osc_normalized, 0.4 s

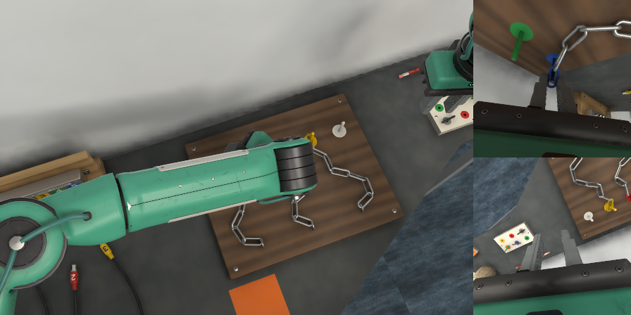R 646 -495 203, 1 0 -100, 1 100 0, 28. L 621 -143 47, 33 52 -79, -84 54 0, 15. Camera 327 -156 848, 36 -2 -93, -6 -100 0

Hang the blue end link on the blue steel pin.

[0.000, 0.000, 0.000, 0.000, 0.000, 0.000, 0.49, 0.020, 0.030, -0.038, -0.147, 0.095, -0.001, 0.79]
